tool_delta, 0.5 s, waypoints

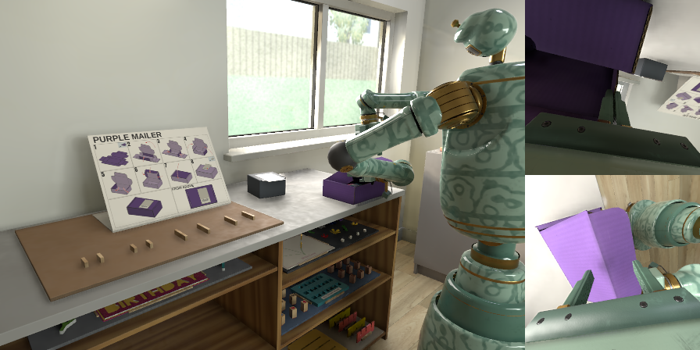R 443 249 1432, 10 99 -13, 61 -17 -78, 70. L 350 320 1358, -64 19 75, -76 1 -65, 2. Base. Camera 440, 0 23 97, 100 -1 0

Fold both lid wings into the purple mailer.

R474499528504501496500 L500500499500501499515 B500500500
